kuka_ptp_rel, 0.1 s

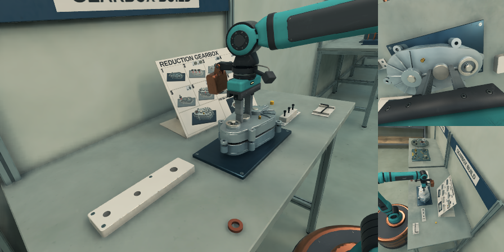R joints -9 -16 115 0 81 12, 483 63 107, 0 0 -100, 5 100 0, 38. Camera 181 633 382, 62 -66 -42, -75 -65 -8

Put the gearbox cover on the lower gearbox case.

PTP_REL {A1 0.05, A2 0.01, A3 0.14, A4 0.09, A5 -0.14, A6 0.03}
GRIP(27.7)
